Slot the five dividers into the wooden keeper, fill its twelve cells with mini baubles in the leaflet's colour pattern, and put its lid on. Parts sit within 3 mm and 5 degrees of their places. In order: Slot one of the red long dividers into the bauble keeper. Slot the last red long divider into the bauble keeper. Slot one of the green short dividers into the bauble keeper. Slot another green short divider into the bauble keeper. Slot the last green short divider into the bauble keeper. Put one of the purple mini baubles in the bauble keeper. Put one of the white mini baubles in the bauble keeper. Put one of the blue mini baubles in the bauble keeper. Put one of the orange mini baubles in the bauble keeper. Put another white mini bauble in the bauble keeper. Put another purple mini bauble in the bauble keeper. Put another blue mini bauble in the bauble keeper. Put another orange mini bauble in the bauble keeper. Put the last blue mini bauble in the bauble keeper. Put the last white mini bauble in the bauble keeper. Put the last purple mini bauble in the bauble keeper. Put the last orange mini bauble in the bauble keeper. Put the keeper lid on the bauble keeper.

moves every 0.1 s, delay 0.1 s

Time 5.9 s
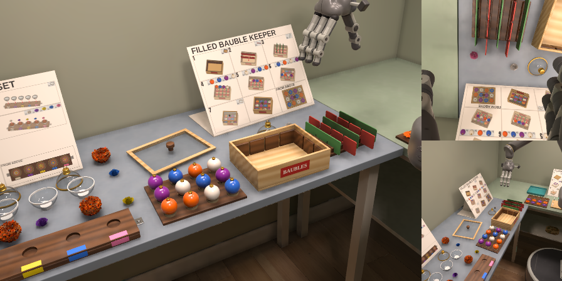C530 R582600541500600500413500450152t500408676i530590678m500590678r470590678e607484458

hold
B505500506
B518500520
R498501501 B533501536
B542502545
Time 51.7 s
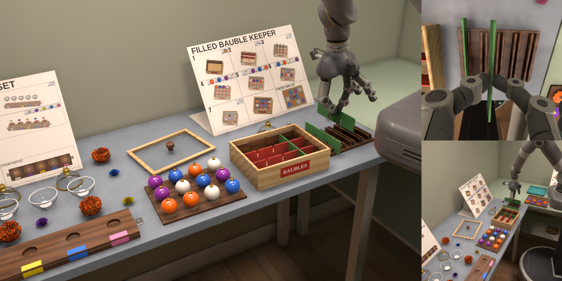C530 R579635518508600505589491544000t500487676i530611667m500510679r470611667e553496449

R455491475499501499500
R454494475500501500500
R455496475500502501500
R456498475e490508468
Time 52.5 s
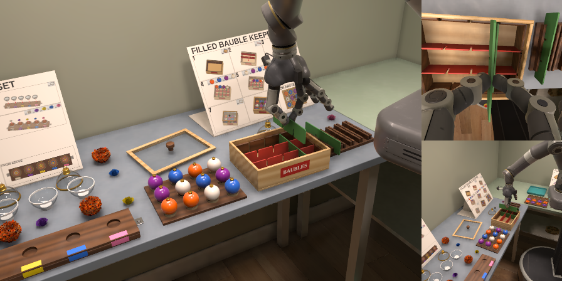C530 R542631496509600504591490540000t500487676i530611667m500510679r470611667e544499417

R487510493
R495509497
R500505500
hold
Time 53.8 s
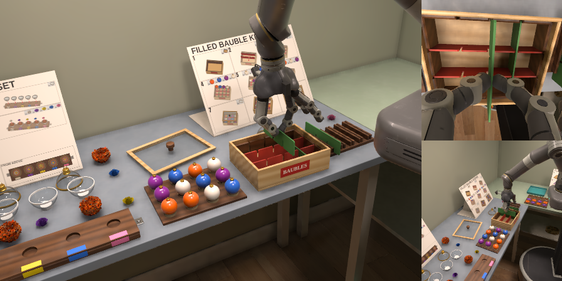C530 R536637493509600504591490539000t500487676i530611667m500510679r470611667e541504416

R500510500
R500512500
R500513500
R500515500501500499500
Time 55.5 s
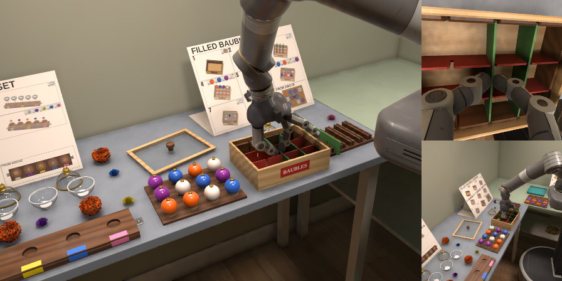C530 R535652493523597510589475539000t500487676i530611667m500510679r470611667e530522411

Rt500497500m500503500
Rt500496500m500504500
Rt500495500i500504497m500505500r500504497
Rt500497500i500508494m500503500r500508494
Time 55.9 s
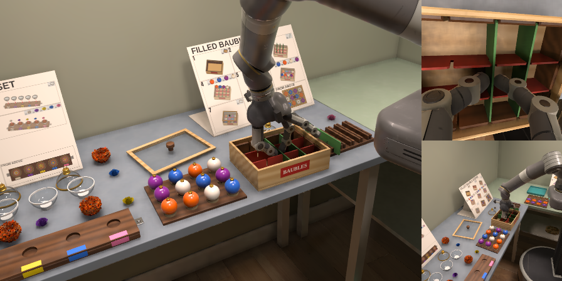C530 R535652493523597510589475539006t500484676i530611667m500513679r470611667e530522411

Ri500510492m500502499r500510492
Ri500509493m500500499r500509494
Ri500506495r500506495
Ri500504497r500504497
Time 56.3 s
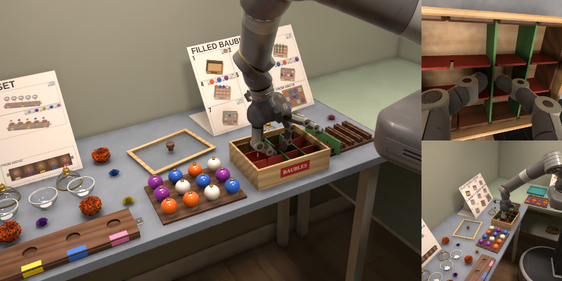C530 R535652493523597510589475539010t500482676i530622659m500515678r470622659e530522411

hold
hold
R500495500
R501489500
R501483500
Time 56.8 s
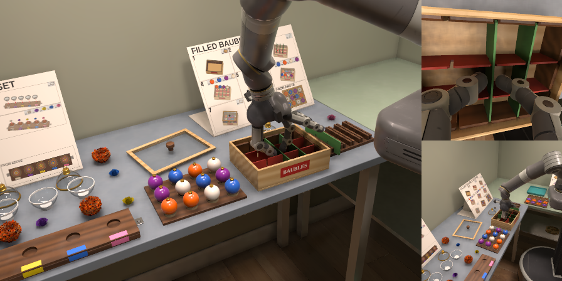C530 R535652493523597510589475539010t500482676i530624657m500515678r470624657e530521410

R503479501
R512481507499500501500
R523485514498499502500
R534489521498499504500
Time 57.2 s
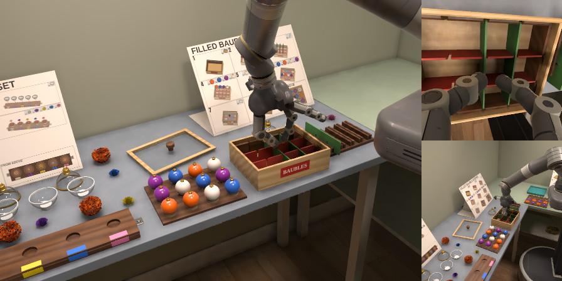C530 R538643494522597510589476539010t500482676i530624657m500515678r470624657e534515410

R541492525498498505500e514477538
R545496526498498505500e516479544
R544499525498498505500e519481548
R540502522498498505500e518486545
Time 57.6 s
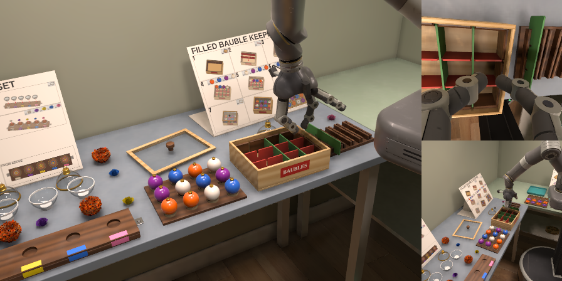C530 R554640504515599507589483542010t500482676i530624657m500515678r470624657e540505427

R534504519498499504500
R525508515499499503500
R517510511499500502500
R509509505
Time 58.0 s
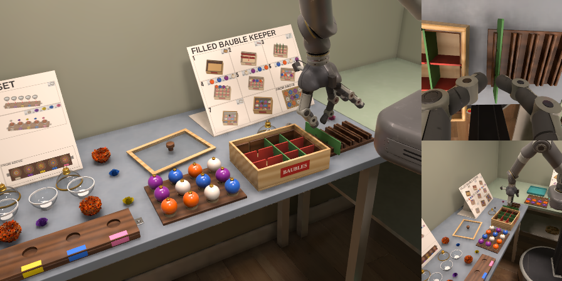C530 R569642513508600504589491545010t500482676i530624657m500515678r470624657e546501445

R502507501500500500500
R500504500
hold
R500500500
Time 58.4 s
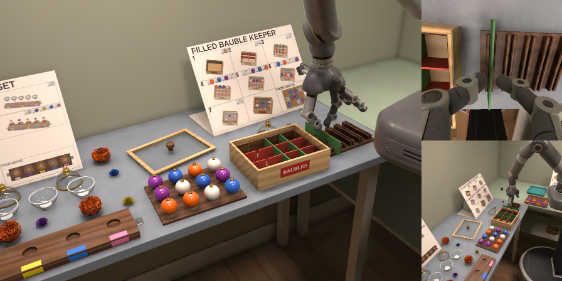C530 R571645514508600504589491545010t500482676i530624657m500515678r470624657e547502450

hold
hold
R500502500
R500505500
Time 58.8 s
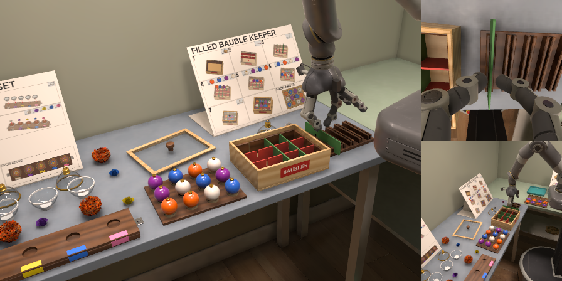C530 R571646514508600504589491545010t500482676i530624657m500515678r470624657e547502450

R501508500
R501511501501500500500
R501511501
R500509500
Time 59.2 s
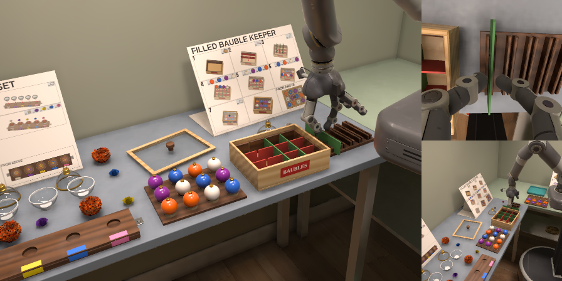C530 R572650515508600504589491545010t500482676i530624657m500515678r470624657e546505453

R500506500
R500503500
R500501500
hold
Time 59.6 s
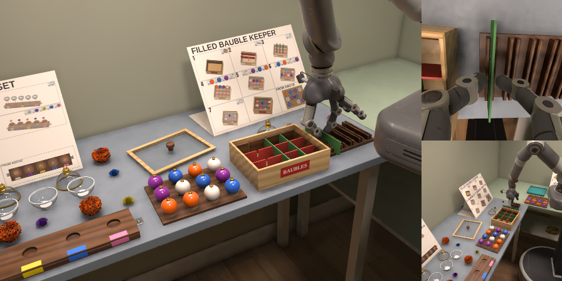C530 R572652515508600505589491545010t500482676i530624657m500515678r470624657e545506454

hold
Rt500506499m500495500
hold
Rt500506500m500495500
Rt500505500m500495500
